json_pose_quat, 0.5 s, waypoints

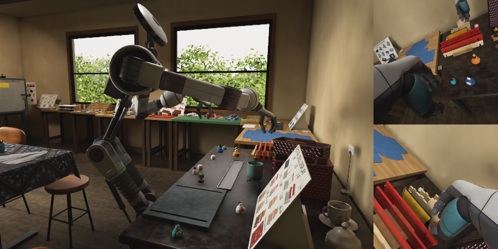R 883 232 207, 6 0 -100, 100 0 6, 19, tips 22 38 153, 30 77 154, 6 78 154. L 482 560 262, 0 0 -100, -100 -1 0, 40, tips 21 -28 153, 30 -89 155, 6 -88 154. Base. Camera 279 -1390 496, 3 99 -15, 100 -3 1
{"right": {"position": [0.883, 0.232, 0.207], "rotation": [0.021, 0.708, 0.705, 0.022], "gripper": 0.019, "thumb": [0.022, 0.038, 0.153], "index": [0.030, 0.077, 0.154], "middle": [0.006, 0.078, 0.154]}, "left": {"position": [0.482, 0.560, 0.262], "rotation": [0.000, -0.709, 0.705, -0.003], "gripper": 0.040, "thumb": [0.021, -0.028, 0.153], "index": [0.030, -0.089, 0.155], "middle": [0.006, -0.088, 0.154]}, "base": [0.000, 0.000, 0.000]}

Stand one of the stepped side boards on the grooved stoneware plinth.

{"right": {"position": [0.885, 0.232, 0.207], "gripper": 0.020, "index": [0.030, 0.078, 0.155], "middle": [0.006, 0.078, 0.155]}, "left": {"rotation": [0.000, -0.707, 0.707, 0.000], "gripper": 0.041, "thumb": [0.022, -0.028, 0.153]}, "base": [0.003, 0.025, -0.026]}
